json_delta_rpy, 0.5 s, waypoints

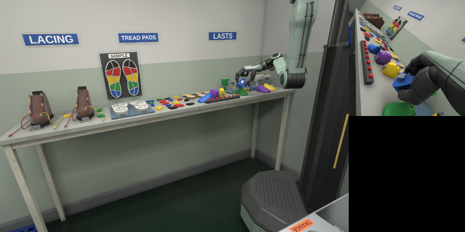R 336 -303 922, 47 -6 -88, 88 9 47, 42, tips 20 25 148, 31 88 150, 8 85 149, -13 52 68. Base. Camera 292 1084 1111, 38 -87 -31, -92 -38 -7

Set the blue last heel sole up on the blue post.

{"arm": {"position": {"x": -26.7, "y": -29.0, "z": 15.5}, "rotation": {"roll": 26.2, "pitch": -11.1, "yaw": -21.2}, "grip": 0.23, "thumb": {"thumb_x": 3.1, "thumb_y": 36.5, "thumb_z": -12.0}, "index": {"index_x": -2.1, "index_y": -20.0, "index_z": -5.0}, "middle": {"middle_x": -0.9, "middle_y": -19.0, "middle_z": -7.0}, "ring": {"ring_x": 0.0, "ring_y": -0.6, "ring_z": 0.3}}}
